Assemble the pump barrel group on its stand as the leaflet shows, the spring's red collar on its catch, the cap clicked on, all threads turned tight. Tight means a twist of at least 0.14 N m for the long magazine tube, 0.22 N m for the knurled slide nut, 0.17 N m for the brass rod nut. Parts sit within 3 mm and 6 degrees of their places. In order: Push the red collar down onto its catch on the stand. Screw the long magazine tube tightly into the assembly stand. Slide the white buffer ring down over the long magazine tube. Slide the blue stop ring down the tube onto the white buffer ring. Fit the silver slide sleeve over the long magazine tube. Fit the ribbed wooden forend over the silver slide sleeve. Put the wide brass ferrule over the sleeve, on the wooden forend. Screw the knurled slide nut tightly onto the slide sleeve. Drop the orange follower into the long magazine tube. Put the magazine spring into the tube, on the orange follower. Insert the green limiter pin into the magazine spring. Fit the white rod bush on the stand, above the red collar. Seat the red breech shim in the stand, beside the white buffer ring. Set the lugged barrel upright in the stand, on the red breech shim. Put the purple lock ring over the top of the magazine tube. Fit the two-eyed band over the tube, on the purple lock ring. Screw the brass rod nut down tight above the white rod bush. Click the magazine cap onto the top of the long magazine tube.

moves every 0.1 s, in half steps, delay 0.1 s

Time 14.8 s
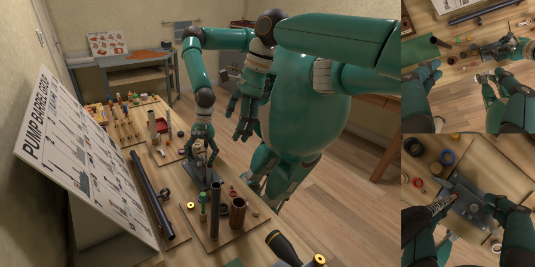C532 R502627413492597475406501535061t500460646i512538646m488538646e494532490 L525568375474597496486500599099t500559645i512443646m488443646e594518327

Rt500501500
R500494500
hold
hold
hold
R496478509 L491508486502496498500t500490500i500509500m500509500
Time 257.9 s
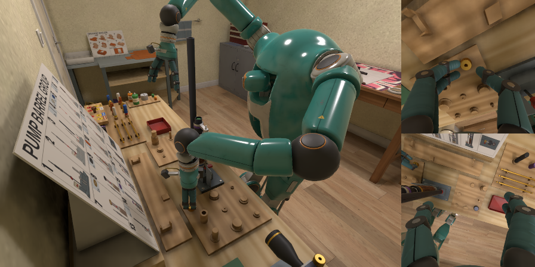C532 R466568458482597481425499566126t500425645i512574646m488574646e512486530 L494638372501600502503498600028t500523646i512478646m488477646e557564336

L501520494511500504500
L500522498
L500522500
L500514502
hold
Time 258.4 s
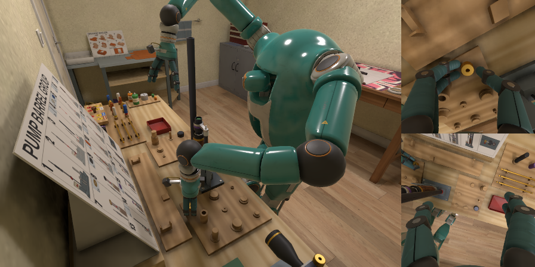C532 R466568458482597481425499566126t500424645i512574647m488574647e512486530 L494644371499600509503491600028t500523646i512478646m488477646e560567335

hold
Lt500496500i500504500m500503500
Lt500495500i500505500m500504500
Lt500495500
Lt500496500i500505500m500504500
Lt500497500m500504500
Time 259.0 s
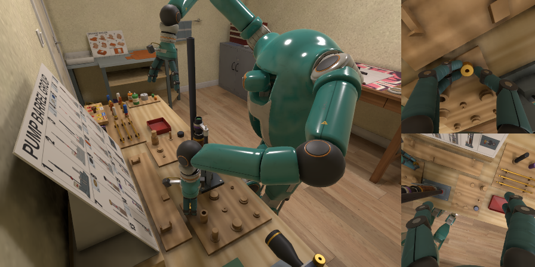C532 R466568458482597481425499566126t500424645i512574647m488574647e512486530 L494644371499600509503491600020t500519646i512482647m488481646e560567335

Lt500499499i500501499m500499500
Lt500494497i500504498m500502499
Lt500489496i500507497m500506498
Lt500487495i500510497m500509497
hold
Li500511497m500509497
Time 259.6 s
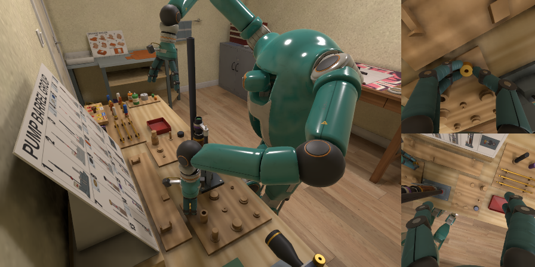C532 R466568458482597481425499566126t500424645i512574647m488574647e512486530 L494644371499600509503492600016t500516645i512483646m488482646e560567335

hold
hold
Rt500509500i500492500m500492500 L500486500
Rt500513500i500488500m500488500 L498470500
Rt500512500i500489500m500489500 L487450507500494500500
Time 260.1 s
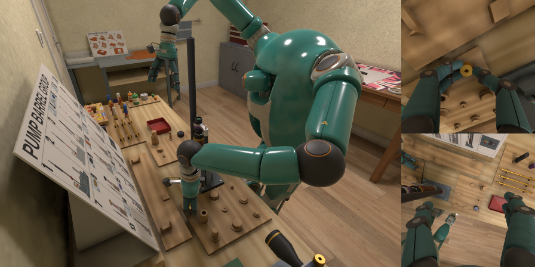C532 R466568458482597481425499566123t500429646i512569647m488569647e512486530 L494642371499600508503492600016t500516645i512483647m488483646e560565335

Rt500509500i500490500m500489500 L478434513500488498500
Rt500507500i500489500m500489500 L476416521499484496500
Rt500506500i500489500m500489500 L481404528499484494500
Rt500506500i500489500m500489500 L491396535499484496500
Rt500506500i500489500m500489500 L501396536497484496500
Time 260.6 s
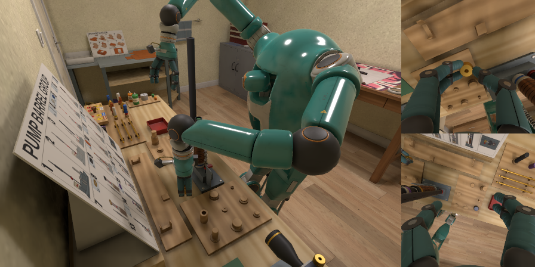C532 R465568458482597481425499566092t500443646i512552647m488552647e512486530 L489621377500600508490493599016t500516645i512483647m488483646e553556336

Rt500507500i500489500m500489500 L512400538497484496500
Rt500508500i500489500m500489500 L519402543500486498500
Rt500509500i500489500m500488500 L528406545500486498500
Rt500509500i500490500m500490500 L533408548499486496500
Rt500509500i500495500m500495500 L538414553499488496500
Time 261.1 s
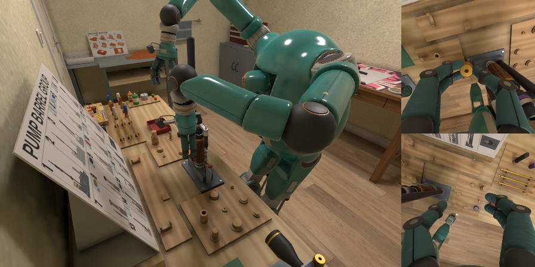C532 R466568458482597481425499566064t500454646i512536647m488535647e512486530 L494593388501600506476495597016t500516645i512483647m488483646e549545338

Rt500508500i500496500m500497500 L543422558498486498500
Rt500500499m500498499 L546438566494478499500e478454521
Rt500505499i500493499m500493499 L547456568493474497500e477442525
Rt500504500i500499500m500499500 L532488546494476499500e482462520
Rt500505500 L515518521494480499500e488492511
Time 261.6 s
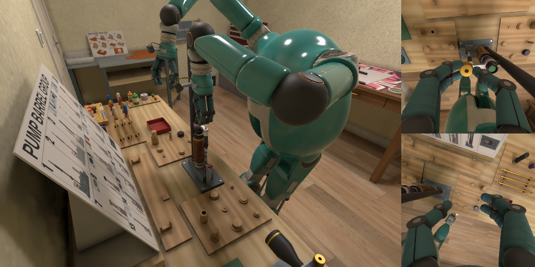C532 R466568458482597481425499566052t500461645i512530647m488530646e512486530 L504577403501600502460499592016t500516645i512483647m488483646e545534343

Rt500505500i500502500 L504522507
Rt500506499i500496499m500496499 L498512502500496500500
Rt500502500i500501500m500501500 L500510500
Ri500501500m500501500 L500508500
hold
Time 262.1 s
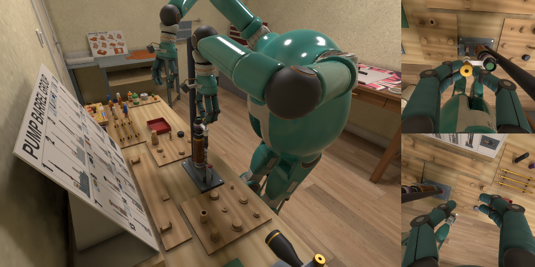C532 R466568458482597481425499566042t500469645i512528646m488528646e512486530 L506581406501600499452502588016t500516645i512483647m488483646e543534344

L500502500
hold
hold
L500500500t500490496i500511495
hold
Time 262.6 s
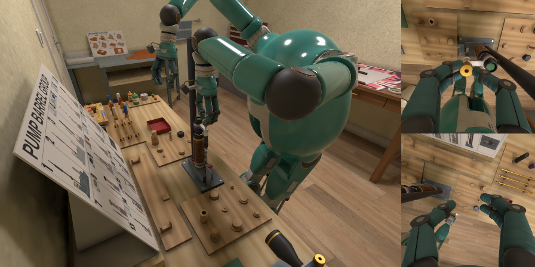C532 R466568458482597481425499566045t500468645i512530647m488530647e512486530 L506581406501600499452502588016t500516645i512483647m488483646e543534344

hold
L500504498498500502500
L500506498497500505500
L500508500499500504500
L500510500
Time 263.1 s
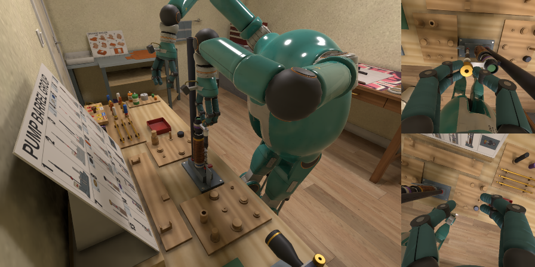C532 R466568458482597481425499566045t500468645i512530647m488530647e512486530 L506583406499600498452501588016t500516645i512484646m488483646e543534344

L500514500
L500514500
L500508500
hold
hold
L500502500502500500500t500489496i500511496m500509497
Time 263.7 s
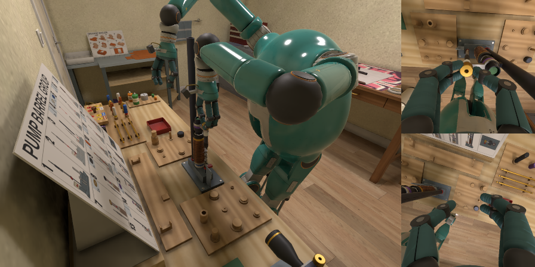C532 R466568458482597481425499566045t500468645i512530647m488530647e512486530 L506585406499600498452501588016t500516645i512483646m488483646e544536343

L500500498504508497500t500488496i500512496m500510497
L500500498502542498500
L500502500500580500500
L500502500500598500500
L500502498498602500500
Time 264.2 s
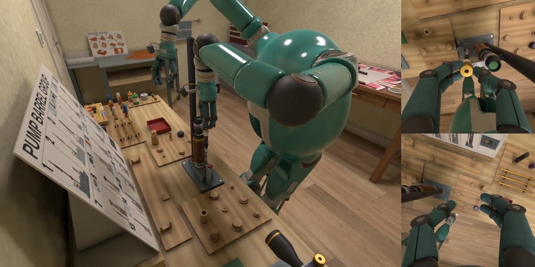C532 R466568458482597481425499566045t500468645i512530647m488530647e512486530 L506585406500600500490500600015t500516645i512484646m488483646e544538343

L500502498498600500500
L500502498498600500500
L500502498498600502500
L500502498498596502500t500490496i500508497m500507497e502502500
L498502498498560500500t500497499i500503499m500502499
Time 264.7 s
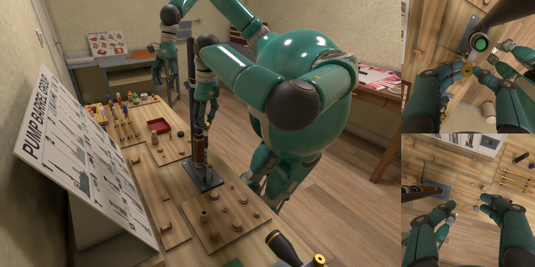C532 R466568458482597481425499566045t500468645i512530647m488530647e512486530 L507585406500600500575500566015t500516645i512484646m488484646e544540343

L498502498500514500500t500501500i500499500m500499500
L498502500500458500500t500502500i500498500m500498500
L498500500500414500500m500498500
L496500501502394500500
L498500500502390500500
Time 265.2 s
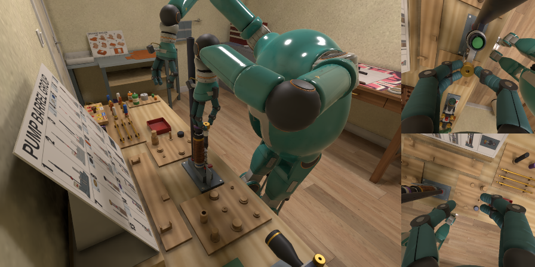C532 R465568458482597481425499566045t500468645i512530647m488530647e512486530 L507585406500600500556500583020t500519645i512482646m488481646e544539343

L498500500502388500500
L498500500502390500500m500501500e500486500
L498500500502390498500
L500498500502390498500
L500498500502388500500
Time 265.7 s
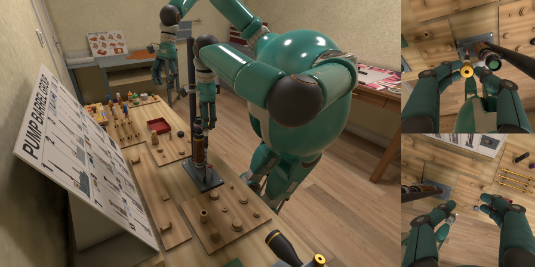C532 R466568458482597481425499566045t500468645i512530647m488530647e512486530 L506585406500600500457500590021t500519645i512482646m488481646e544536343

L500500500500390500500
L498500498500392500500
L498500498502390500500
L500500498502390500500i500501500e504486499
L500500500502390498500
